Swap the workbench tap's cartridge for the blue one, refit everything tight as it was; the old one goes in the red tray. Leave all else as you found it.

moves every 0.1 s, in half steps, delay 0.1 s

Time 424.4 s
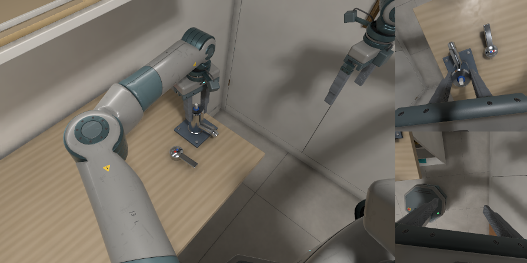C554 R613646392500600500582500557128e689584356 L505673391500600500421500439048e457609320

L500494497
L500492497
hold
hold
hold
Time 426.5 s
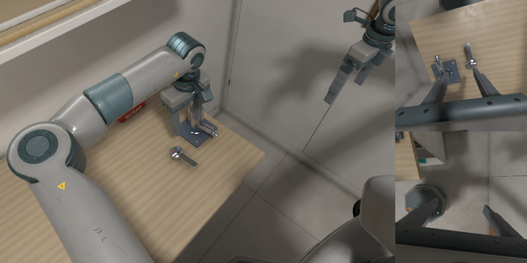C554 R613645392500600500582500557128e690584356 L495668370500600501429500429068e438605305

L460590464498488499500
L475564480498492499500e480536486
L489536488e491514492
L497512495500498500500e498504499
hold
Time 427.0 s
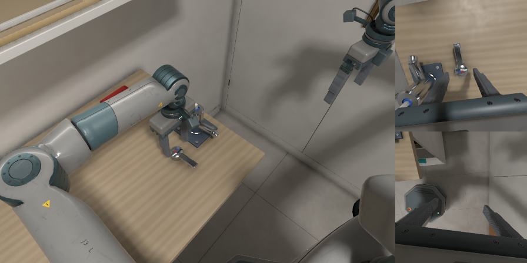C554 R613646392500600500582500557128e690584356 L489682365500600500434500425068e433612301

hold
hold
L498522499
L499546502
L500560500
L500554500
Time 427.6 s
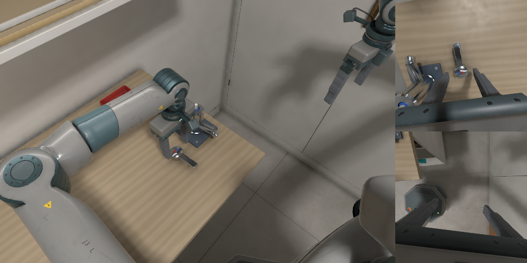C554 R613645392500600500582500557128e690584356 L489687365500600500434500425068e433616302

L500534497
hold
hold
L500498497500500500460
L500498497500500500460
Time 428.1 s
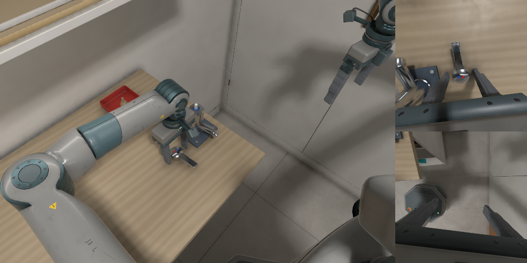C554 R613645392500600500582500557128e690584356 L489692365500600500434500425068e433619302

L501498498500500500460
L501498498500500500490
L501494498500500500490
L500474500500500500490
L502448504
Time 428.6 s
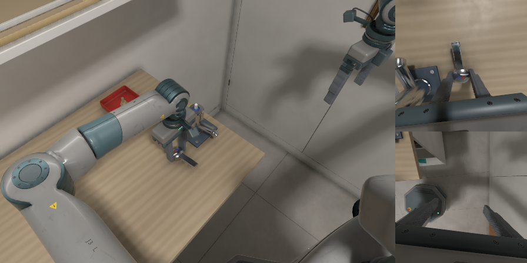C554 R613646392500600500582500557128e690584356 L489692366500600500434500425045e433618302

L508416512502502501500
L515396523
L523386535500502500500
L528386544500502500500
L534392554
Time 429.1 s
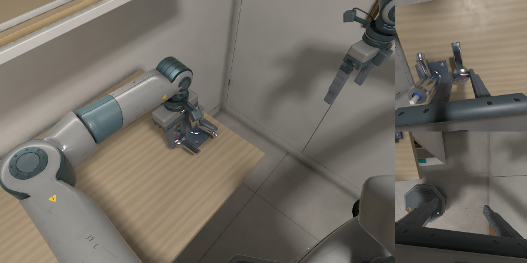C554 R613645392500600500582500557128e690584356 L492673371500600500433500426045e439607306

L540400561500502500500
L547420569500502500500
L550444575
L543476567503502500500
L533502551503502500500
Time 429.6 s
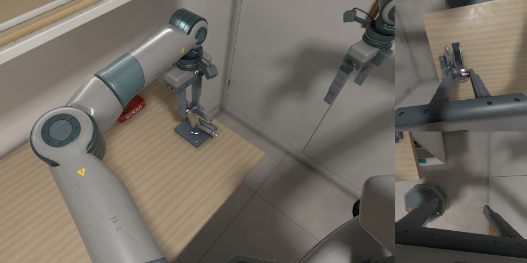C554 R613646392500600500582500557128e690584356 L501655386500600499432499427045e456598317

L518510528
hold
hold
hold
hold
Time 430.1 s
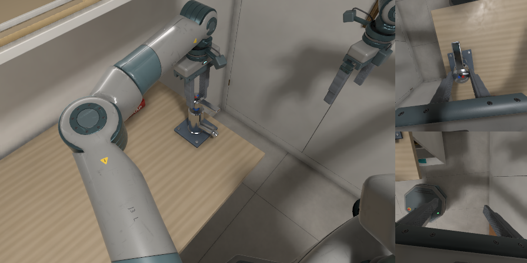C554 R613645392500600500582500557128e690584356 L505656391500600500431500427045e459599319

L498504496
L497512497500502500500
L497518497
L498522499
L500524497
